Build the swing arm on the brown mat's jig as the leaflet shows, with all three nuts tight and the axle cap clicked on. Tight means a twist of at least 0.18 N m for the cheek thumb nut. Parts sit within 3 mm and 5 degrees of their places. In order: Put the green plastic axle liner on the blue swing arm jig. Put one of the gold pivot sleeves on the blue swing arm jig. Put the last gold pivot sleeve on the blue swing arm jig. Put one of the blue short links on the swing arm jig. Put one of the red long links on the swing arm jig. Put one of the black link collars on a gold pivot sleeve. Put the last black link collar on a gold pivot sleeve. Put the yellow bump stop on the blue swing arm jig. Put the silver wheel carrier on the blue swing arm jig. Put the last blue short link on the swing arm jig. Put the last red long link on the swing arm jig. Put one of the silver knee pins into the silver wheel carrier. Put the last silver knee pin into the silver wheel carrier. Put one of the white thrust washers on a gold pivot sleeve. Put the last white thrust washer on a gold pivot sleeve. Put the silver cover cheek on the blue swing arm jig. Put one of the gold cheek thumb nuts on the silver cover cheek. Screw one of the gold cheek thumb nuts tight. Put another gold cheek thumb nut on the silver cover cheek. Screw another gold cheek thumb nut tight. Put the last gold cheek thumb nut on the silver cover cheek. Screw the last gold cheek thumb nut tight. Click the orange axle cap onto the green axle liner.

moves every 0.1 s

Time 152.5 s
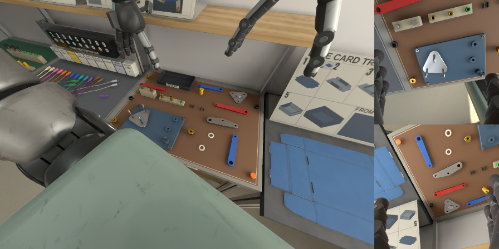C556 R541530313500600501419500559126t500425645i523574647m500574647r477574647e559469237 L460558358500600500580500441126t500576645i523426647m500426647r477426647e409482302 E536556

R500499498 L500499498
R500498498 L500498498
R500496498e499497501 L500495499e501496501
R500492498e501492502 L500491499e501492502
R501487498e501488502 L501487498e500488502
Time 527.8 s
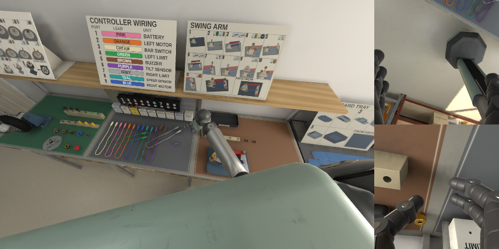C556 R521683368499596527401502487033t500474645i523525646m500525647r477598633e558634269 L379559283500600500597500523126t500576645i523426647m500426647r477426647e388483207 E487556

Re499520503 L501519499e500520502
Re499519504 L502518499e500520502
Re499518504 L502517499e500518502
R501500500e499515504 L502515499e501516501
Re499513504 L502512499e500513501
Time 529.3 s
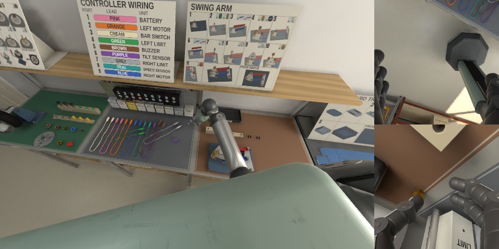C556 R525670381493592538425520437033t500474645i523525646m500525647r477598633e557632275 L379559283500600500597500523126t500576645i523426647m500426647r477426647e389482207 E487556

R512500531509462488500
R507503524501475490500
R501505517491489493500
R496506512486497494500
R495506510484499494500
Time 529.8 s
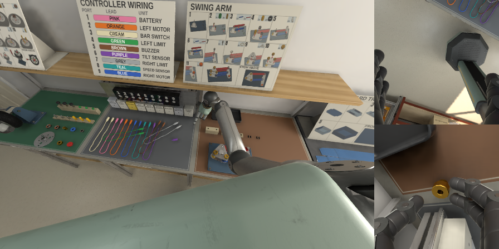C556 R527672393494595530459525412033t500474645i523525646m500525647r477598633e555626291 L379559283500600500597500523126t500576645i523426647m500426647r477426647e388482207 E487556

R498502507484498495500
R501498504484495496500 L502499498
R503497501486494497500
R503497500489495498500
R502498500494498499500
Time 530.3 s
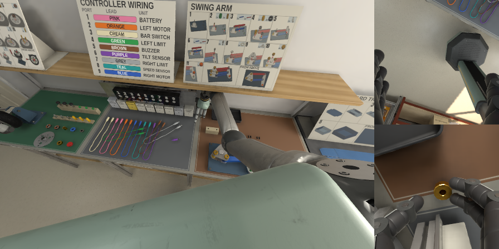C556 R527673395500600503468502405034t500474645i523525646m500525647r477598633e548614307 L379559282500600500597500523126t500576645i523426647m500426647r477426647e388482207 E487556

R501498500498500500500
R501499499
hold
hold
R499500497
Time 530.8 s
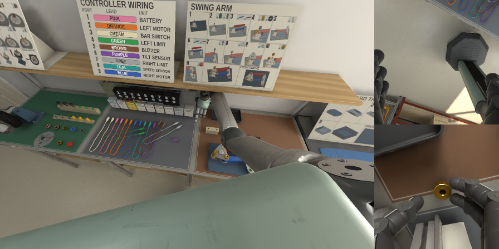C556 R527672395500600501468501405034t500474645i523525646m500525647r477598633e548613309 L379559282500600500597500523126t500576645i523426647m500426647r477426647e388482207 E487556

R498501494
R498504494
R499507495
R500508497
R501506498
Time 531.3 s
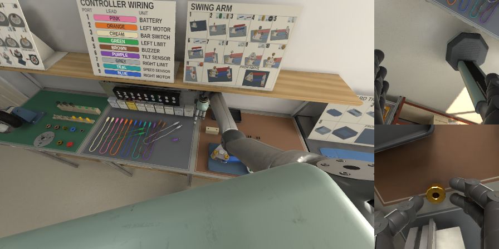C556 R526676393500600501468501405034t500474645i523525646m500525647r477598633e548614307 L379559282500600500597500523126t500576645i523426647m500426647r477426647e388482207 E487556

R502503499
hold
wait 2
Rt500503500i500497500m500496500
Rt500505500i500495500m500495500
Rm500494500
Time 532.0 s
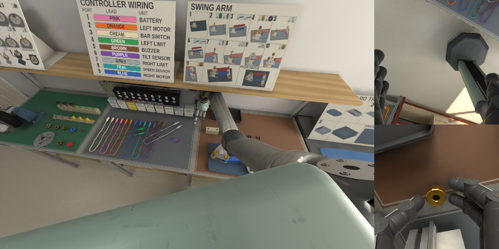C556 R526676393500600501468501405029t500476645i523523646m500522647r477598633e548614307 L379559282500600500597500523126t500576645i523426647m500426647r477426647e388482207 E487556

Rt500505500i500495500m500494500
Rt500504500i500495500m500494500
Rt500504500i500495500m500494500
Rt500499500i500495500m500499499
Rt500499500i500495500m500500499
